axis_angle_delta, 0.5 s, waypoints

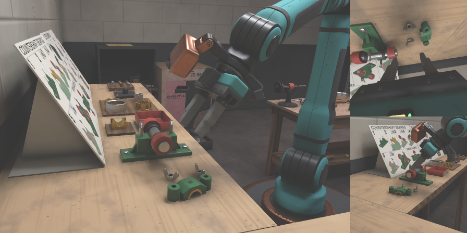R 557 318 111, 59 19 -78, -30 95 1, 58. Camera 690 877 310, -16 -94 -30, -99 16 3

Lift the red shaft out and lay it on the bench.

position: 5.3 -9.7 -0.1; rotation: -0.02 -0.06 -1.00 8.3
